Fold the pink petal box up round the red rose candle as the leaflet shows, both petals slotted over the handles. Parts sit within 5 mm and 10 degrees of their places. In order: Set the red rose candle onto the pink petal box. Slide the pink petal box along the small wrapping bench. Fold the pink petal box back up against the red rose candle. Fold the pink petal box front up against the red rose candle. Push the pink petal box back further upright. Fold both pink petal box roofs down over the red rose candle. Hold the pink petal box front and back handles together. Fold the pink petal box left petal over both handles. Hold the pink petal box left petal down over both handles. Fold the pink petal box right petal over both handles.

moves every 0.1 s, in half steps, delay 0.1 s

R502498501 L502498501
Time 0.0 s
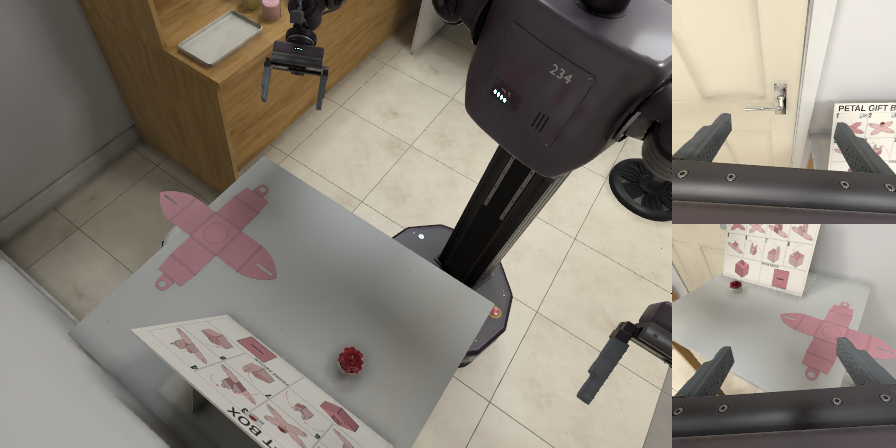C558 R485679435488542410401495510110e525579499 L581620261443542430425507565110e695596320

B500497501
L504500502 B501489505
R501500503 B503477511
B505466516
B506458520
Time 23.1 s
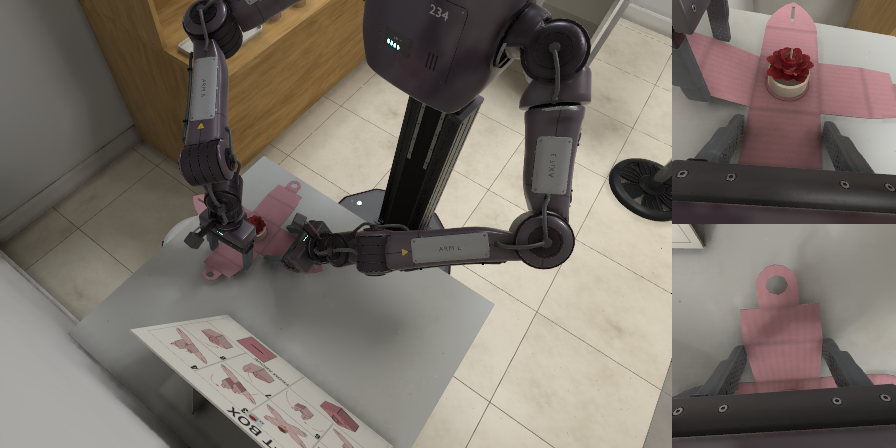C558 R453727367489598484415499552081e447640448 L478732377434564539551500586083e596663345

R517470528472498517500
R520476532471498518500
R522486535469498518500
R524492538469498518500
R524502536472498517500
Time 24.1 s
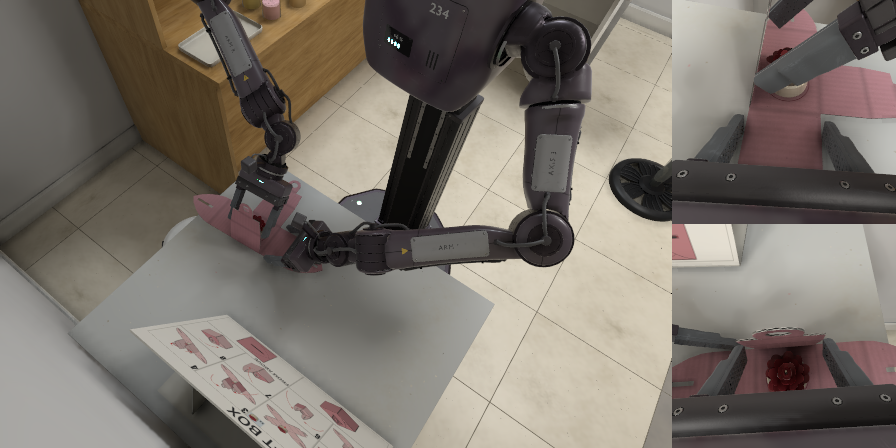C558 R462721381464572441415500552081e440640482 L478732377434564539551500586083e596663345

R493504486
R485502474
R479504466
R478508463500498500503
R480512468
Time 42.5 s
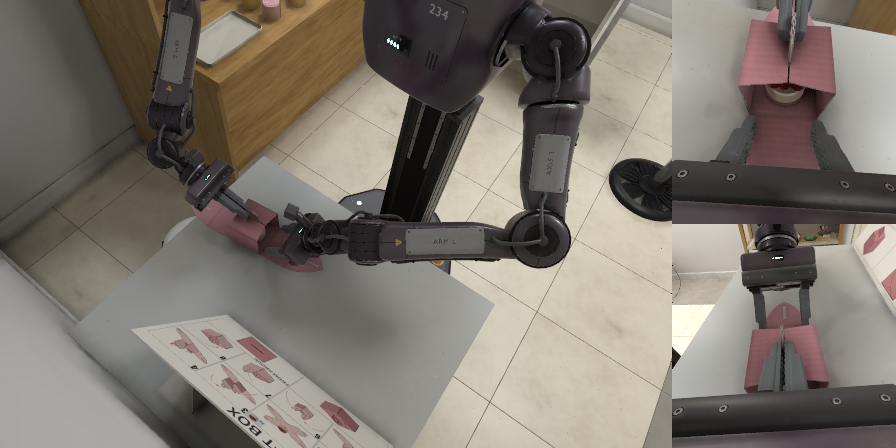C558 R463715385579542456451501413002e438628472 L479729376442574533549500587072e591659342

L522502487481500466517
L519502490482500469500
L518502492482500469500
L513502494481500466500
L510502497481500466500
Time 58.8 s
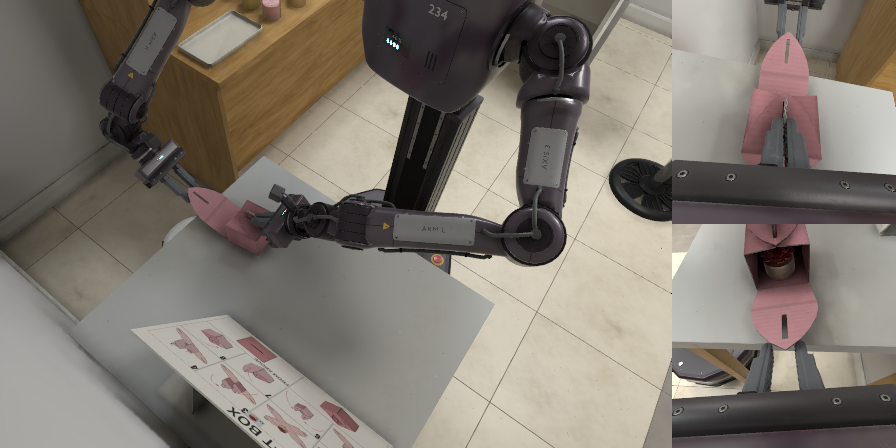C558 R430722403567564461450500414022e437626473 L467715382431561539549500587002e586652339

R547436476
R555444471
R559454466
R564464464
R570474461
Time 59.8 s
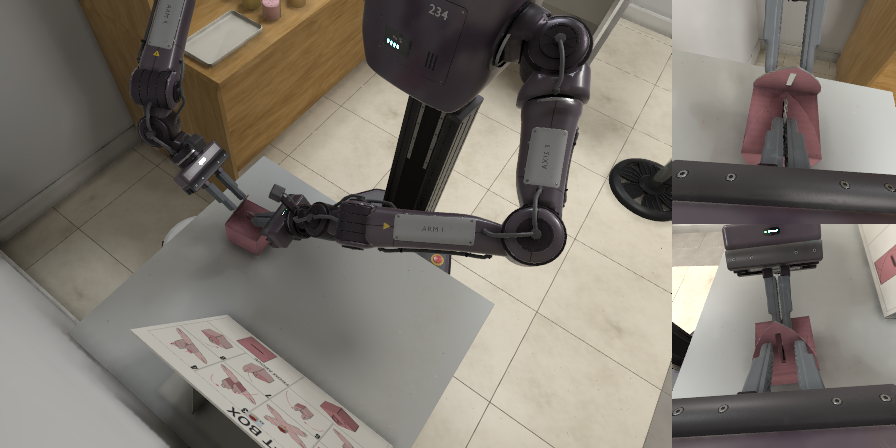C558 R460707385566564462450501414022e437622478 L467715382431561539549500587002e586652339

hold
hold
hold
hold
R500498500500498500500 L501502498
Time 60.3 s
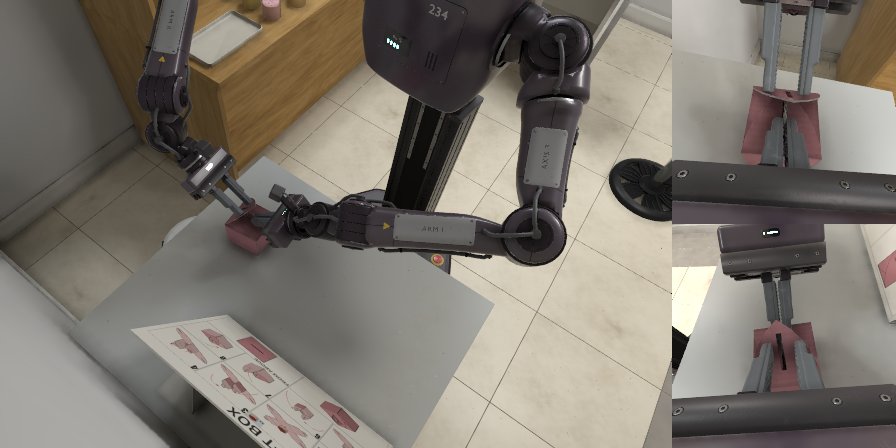C558 R461708385566564461450500414022e437623478 L467715382431561539549500587002e586652339

R498500499499496502500 L500502496
R501500498499496502500
hold
hold
hold
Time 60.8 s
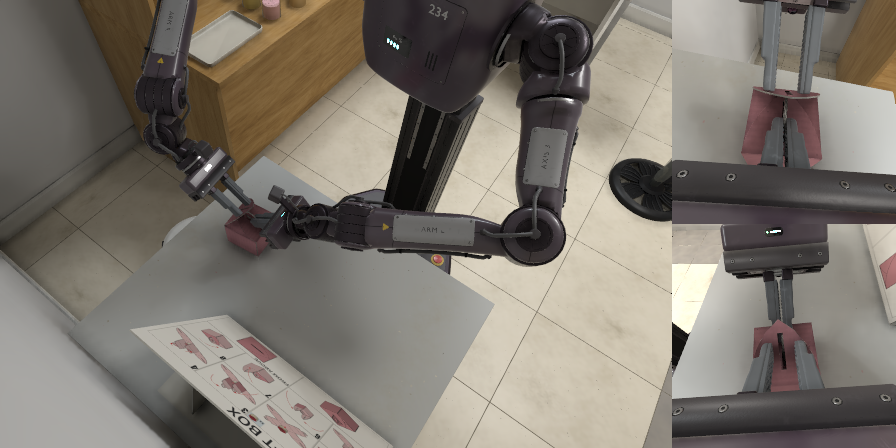C558 R461708384567564463452500413022e437622476 L466715382431561539549499587002e586652339

R502498501 L502500496
L500500496
R504500500
R507504499
R510506497 L501498498
R510508497
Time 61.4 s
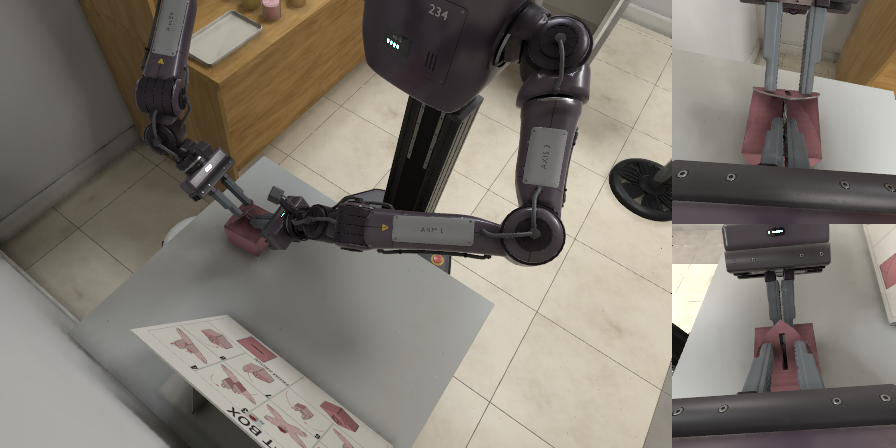C558 R461709384567564463452500413022e437623476 L466715381431561539549499587002e586652339

R510508497
L501498498500500500511
R504500500
L502498501
hold
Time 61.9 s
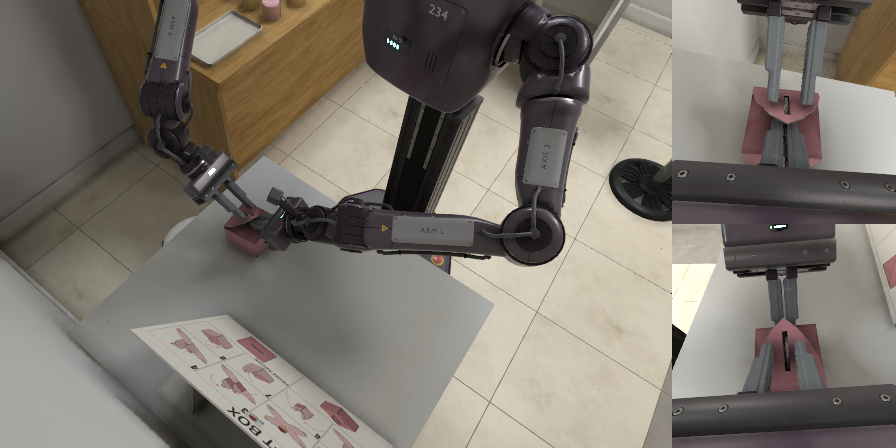C558 R463710384567564463452500413022e437624475 L466715381431561539549499587002e585652339

hold
hold
L504498500
L512494496
L523488490499500502504
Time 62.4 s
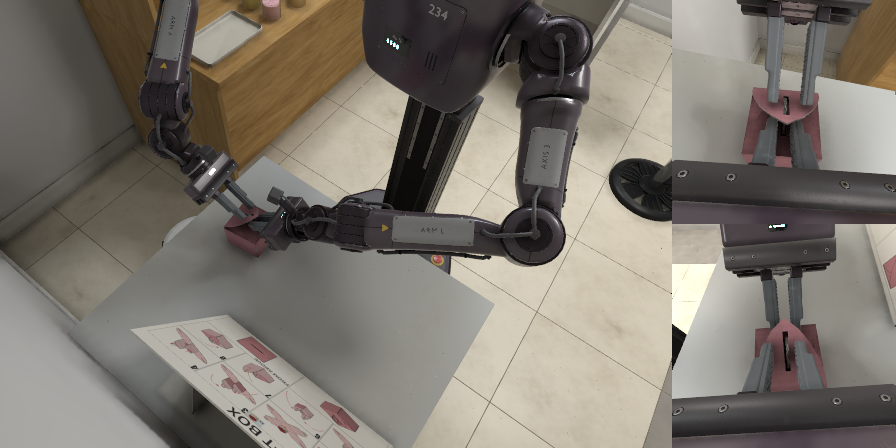C558 R463710384567564463452500413022e437623475 L467715381431561539549499587013e586652339

L539480479
R503500499 L550470473500500500517
R505506498 L552456474
R507512499 L547448476500500500522
R507518499 L543446479
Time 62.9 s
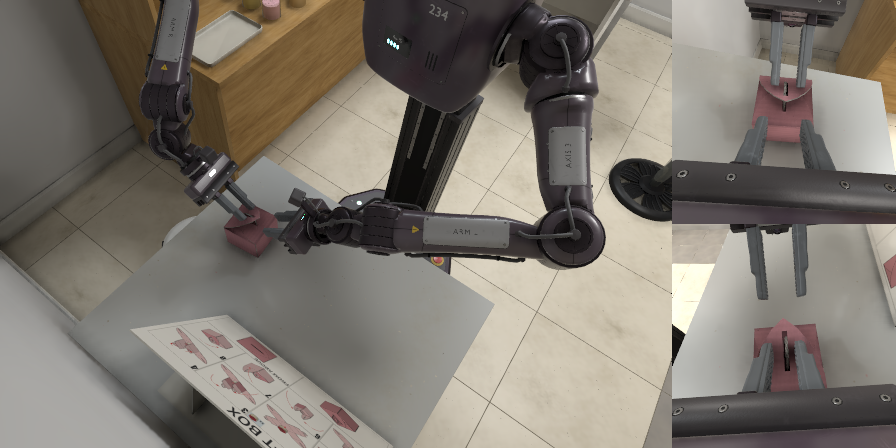C558 R463711383567564463452500413022e437624475 L479705374431561538548500587048e600646335

R507520499 L538446481500500500540
R506516500 L527458487500500500540
R504510502 L518474492500502500540
R501506503 L510486497500502500528
L504496500500500500500
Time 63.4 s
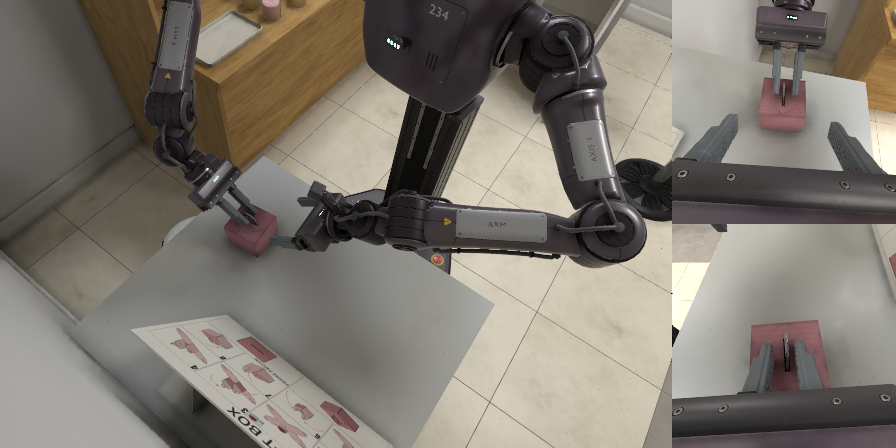C558 R464715383567564463452499412022e438626473 L485696370431561539549500587110e607640334

R501502503502500501500
hold
hold
R498494504
R493482508
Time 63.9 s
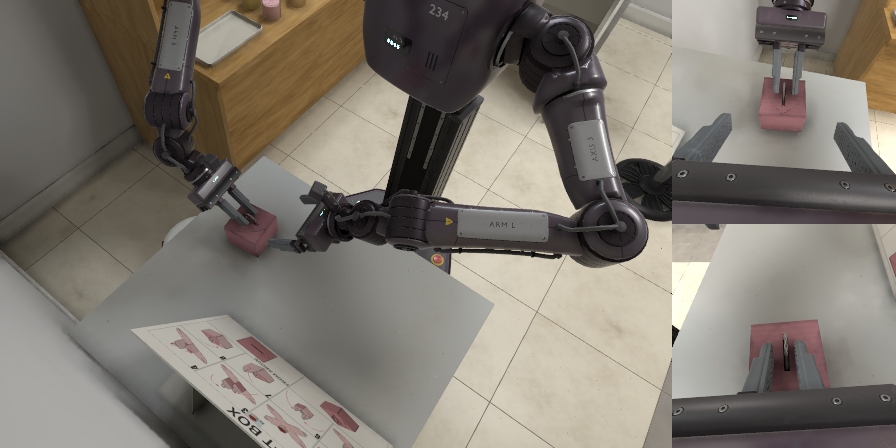C558 R463715383567565463452500412022e437626473 L485696370431561539549500587110e607640334

R479460515 L501498503
R465446522500500500515
R457442526
R454442529500500500532
R452444528
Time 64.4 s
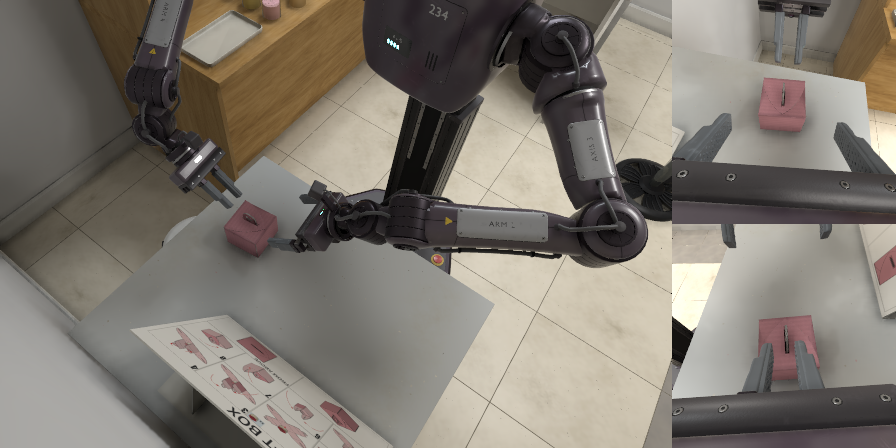C558 R453701389567565463451500413022e437618480 L485696371431561539549500587110e607640334

R457448526500498500540
R470462520500498500540
R482476512500500500540
R493488506500500500540
R499496502500500500530
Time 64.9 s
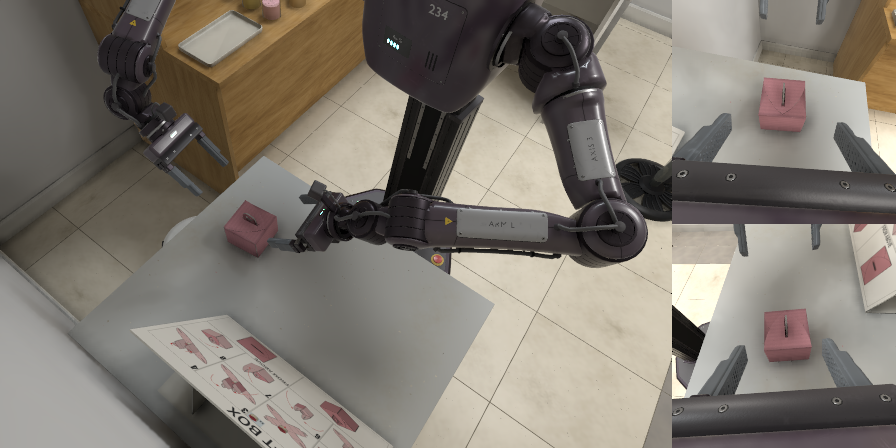C558 R445693393567564463452500412094e437613483 L485696371431561539549500587110e607640334

hold
hold
hold
hold
hold
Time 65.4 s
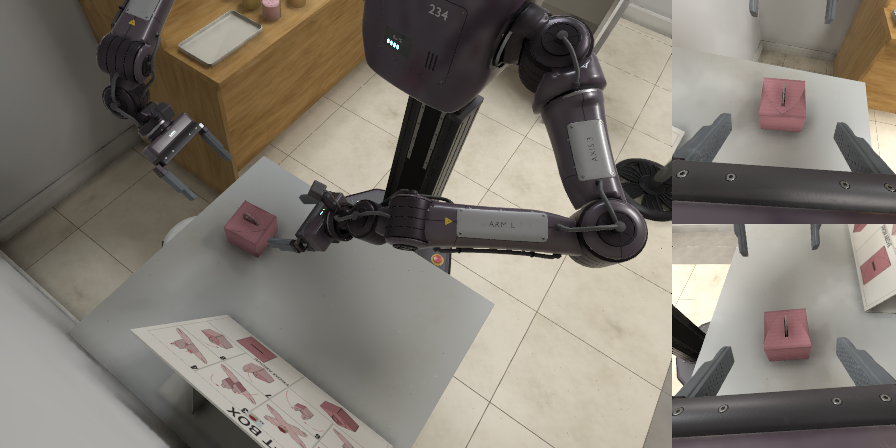C558 R445693393567564463452500412110e437613482 L485696371431561539549500587110e607640334

hold
hold
hold
hold
hold
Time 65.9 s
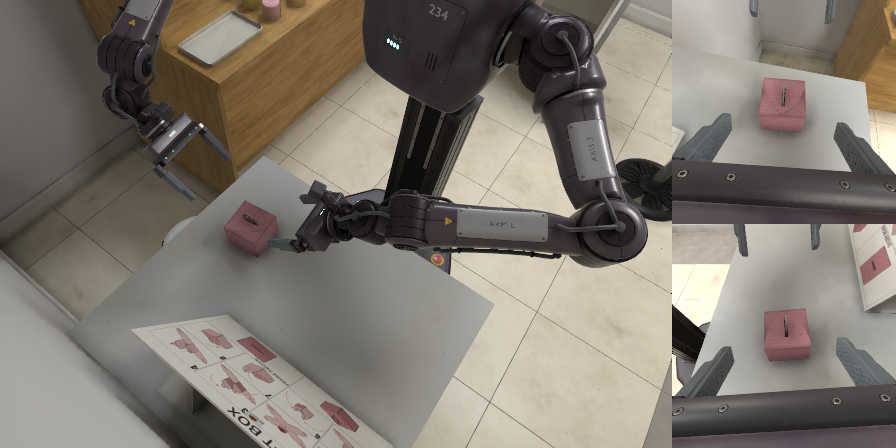C558 R445693393567564463452500412110e437613482 L485696371431561539549500587110e607640334

done
